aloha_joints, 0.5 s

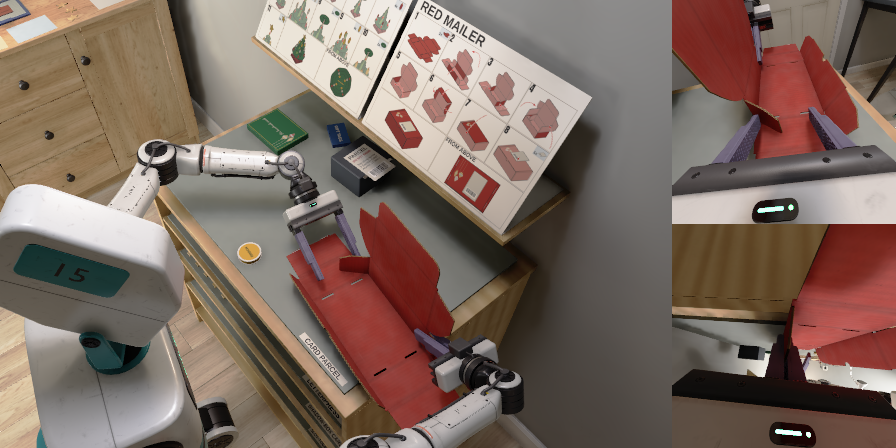R joints 95 20 -125 33 1 80 -98, 620 -85 47, -8 85 -53, -100 -7 3, 2. L joints 86 54 -92 81 -35 62 -78, 537 150 50, 6 -85 -53, -100 -7 1, 90. Torso joints 208. Base. Camera 188 -565 1190, 27 57 -78, 90 -44 -1
[1.504, 0.951, -1.613, 1.405, -0.608, 1.076, -1.357, 0.71, 1.652, 0.344, -2.182, 0.583, 0.010, 1.399, -1.711, 0.02, 0.208, 0.000, 0.000, 0.000]

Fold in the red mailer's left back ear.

[1.555, 0.894, -1.686, 1.520, -0.644, 0.865, -1.208, 0.70, 1.653, 0.340, -2.181, 0.582, 0.011, 1.395, -1.708, 0.00, 0.207, 0.000, 0.000, 0.000]
